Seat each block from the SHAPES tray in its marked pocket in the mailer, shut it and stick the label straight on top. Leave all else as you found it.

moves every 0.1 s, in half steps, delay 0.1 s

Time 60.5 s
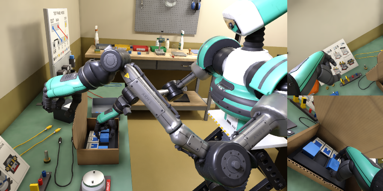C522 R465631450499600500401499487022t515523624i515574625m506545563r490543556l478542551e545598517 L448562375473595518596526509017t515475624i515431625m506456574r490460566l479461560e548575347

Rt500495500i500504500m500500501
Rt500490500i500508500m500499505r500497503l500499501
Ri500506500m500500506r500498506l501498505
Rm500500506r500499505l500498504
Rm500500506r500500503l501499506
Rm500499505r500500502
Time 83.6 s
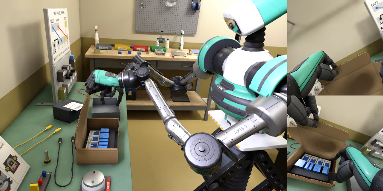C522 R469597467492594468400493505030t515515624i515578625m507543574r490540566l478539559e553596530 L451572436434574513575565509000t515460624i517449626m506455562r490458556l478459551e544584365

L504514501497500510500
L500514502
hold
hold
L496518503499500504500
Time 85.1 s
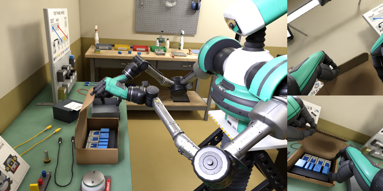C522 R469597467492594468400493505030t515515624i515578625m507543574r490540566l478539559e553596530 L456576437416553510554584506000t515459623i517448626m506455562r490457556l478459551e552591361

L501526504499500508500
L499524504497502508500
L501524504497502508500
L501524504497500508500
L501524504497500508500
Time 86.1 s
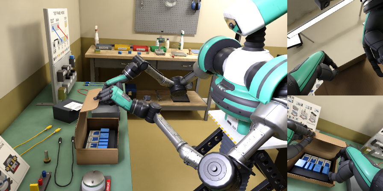C522 R469597467492594468400493505030t515515624i515578625m507543574r490540566l478539559e553596530 L458581437407535510535593505000t515460623i517448626m506455562r490457556l478459551e556595361

L501522504497500508500
L501522504497502508500t506470484i508536479
L501522504497502507500
Ri500501500 L499520504498500502500
hold
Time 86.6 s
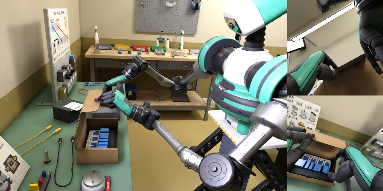C522 R469598467492594468400494505030t515515624i515577625m507543574r490540566l478539559e554596530 L459583437403524509525597503000t515459623i516448626m506455562r490457556l478459551e557596361

hold
Ri500502500
Rt500502500i500498500 L498516502t505477490i506528486
Rt500508500i500492500 L500518502t502492497i502510496
Rt500505500i501495500 L500520502499500494500t500501500i500499500
Rt500506499i501495499m500500499 L503520504499500492500t500501500i500499500
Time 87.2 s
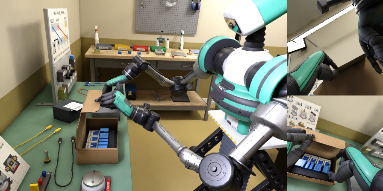C522 R469598467492594468400494506026t515518624i515573625m507543574r490540566l478539559e554596530 L459583437403524509524597503000t515460624i516447626m506455562r490457556l478459551e557596361

Rt501513498i502488498m500500497r500500497l501500498 L502518502t500503500i500501499
Rt501520495i502481495 L502518502501500494500t500504500i501503498
Rt501519495i502483495m500500497r500500497l501500497 L502516502501500494500t500507500i500501498m500500502r500501501l500501501
Rt501514496i502487496m500500497r500500497l501500498 L504514501499500494500t500511501i500495497m500503504r500500503l501502503
Rt500507499i501494499m500500497r500500497l501500498 L502516502499500494500t500510501i500494497m500501504r500501504l500502505
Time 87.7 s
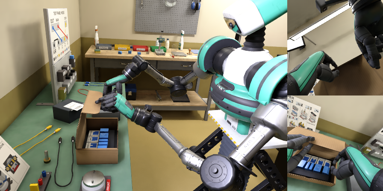C522 R469597467492594468400493505000t516538620i517554621m507543571r490540563l479539557e553596530 L461587438404528509528596503002t515463623i515438627m506455563r490457556l478459551e558598361

Rt499487505i498514505m500500502r500500502l500500502 L500516500501500494500t500506501i500497497m500501507r500503505
Rm500500502r500499503l500499503 L500514500501500492500m500500505r500502506l500500502
Ri498514503 L498512498501500490500i501505499m500500506l501500502
Ri498509501m500500502r500500502l500500502 L498514498501500490500i501509499m500500504r500499503
L496516499501500490500i501511499r500500502e497498496
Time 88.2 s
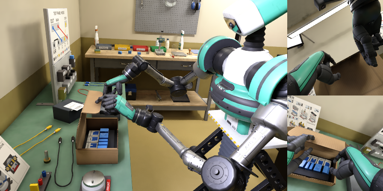C522 R469597467492594468400493505010t515528624i516564625m507543571r490539564l479538558e553596530 L461590438407534510535594504017t515472625i514424625m506457572r490460564l479461557e559598361

Ri499505501m499500502 L496516499501500490500i501514499l500500502
Rm499500502r500500501 L496514499501500490500i502515499m500500501
L494512499501500490500i502515499l500500502
Ri500498500 L494512499501500490500i502513498
L494512499500500488500i501512498
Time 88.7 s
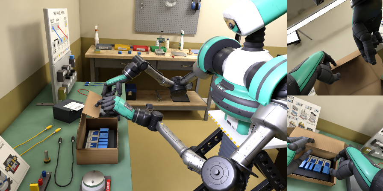C522 R469597467492594468400493505014t515527625i515570626m506543574r490540566l479539559e553596530 L461592438409541510542591504013t515472625i515432626m506457574r490460566l479461559e559598361

Ri500497500 L492512499500500488500i501511498
L492510499501500492500i501509498
L498498498500498500500
L502484498499498508500i501504499
L500470498500500512500i500501500
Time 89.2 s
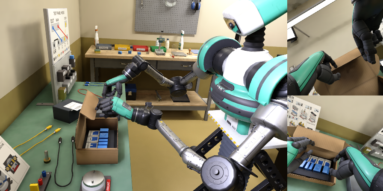C522 R469597467492594468400493505013t515527625i515567626m506543574r490540566l479539559e553596530 L460593438411544510545589505009t515472625i516441624m506457574r490460566l479461559e559598361

L496458499499500510500i500499500
L497448496499500506500i499498500e487486494
L507446495i499497500e490486487
L535454491i499496501e505496479
L557462486504500497500i499496501e518504473
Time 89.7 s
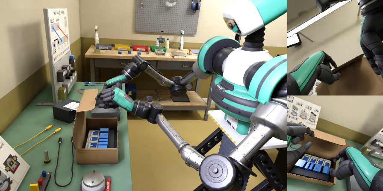C522 R468597467492594468400493505013t515527625i515567626m506543574r490540566l479539559e553596530 L461581437408539510539592504010t515472625i516439624m506456574r490460566l479461559e557596359

L551468476512502488500i499496501e522502469
L532474467521506479500
L515480462525508474500i500498500
L506486457527506474500
L501488451527506474500
